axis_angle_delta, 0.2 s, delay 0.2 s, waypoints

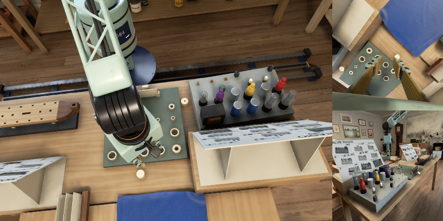R 870 -393 157, -1 2 -100, -7 -100 -2, 44. Base. Camera 1109 -458 880, -39 27 -88, 68 73 -8

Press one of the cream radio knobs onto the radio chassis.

position: -0.7 -3.8 -3.8; rotation: -0.40 -0.08 -0.91 2.7
base: 0.0 0.1 0.0
